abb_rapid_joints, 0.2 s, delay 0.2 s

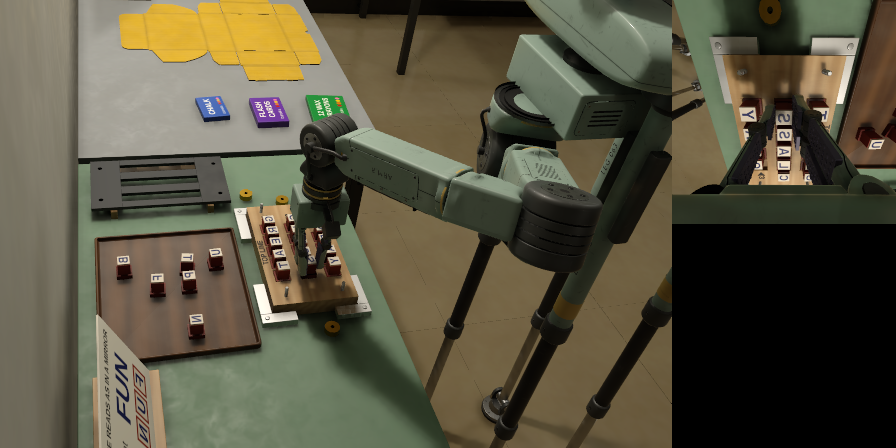R joints -70 109 88 134 75 78 -152, 570 10 66, 1 0 -100, 100 -1 1, 20. Torso joints 619. Base. Camera 881 838 879, -30 -71 -63, -95 28 14
MoveAbsJ [-70.2,109.1,88.0,133.8,75.1,78.3,-151.9], vmax, fine, tool0;
g_MoveTo 20.0;
Set_torso [618.6];
Set_base [0.0,0.0,0.0];

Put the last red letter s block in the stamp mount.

MoveAbsJ [-70.0,108.7,89.1,134.1,76.1,77.6,-152.3], vmax, fine, tool0;
g_MoveTo 12.1;
Set_base [-0.1,-0.1,0.0];
